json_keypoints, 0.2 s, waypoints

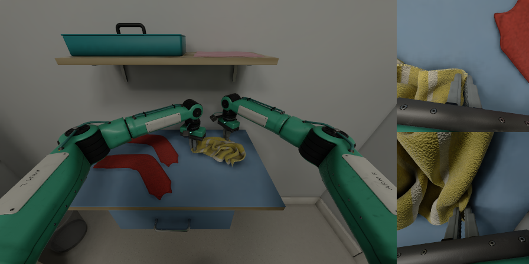R 761 -153 836, 0 0 -100, 84 55 1, 7. L 677 24 836, 0 -1 -100, 41 91 -1, 7. Base. Head 0 33. Camera 143 -1 1283, 84 0 -55, 0 -100 0
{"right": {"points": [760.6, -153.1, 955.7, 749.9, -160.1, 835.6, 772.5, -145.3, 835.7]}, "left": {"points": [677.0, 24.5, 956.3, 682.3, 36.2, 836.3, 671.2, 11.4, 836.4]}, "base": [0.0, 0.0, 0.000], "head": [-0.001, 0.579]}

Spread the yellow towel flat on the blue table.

{"right": {"points": [735.9, -160.7, 980.8, 724.0, -163.9, 860.7, 746.6, -150.3, 860.9]}, "left": {"points": [658.0, 26.6, 977.6, 665.4, 34.9, 857.5, 653.5, 12.7, 857.9]}, "base": [0.0, -0.1, 0.000]}
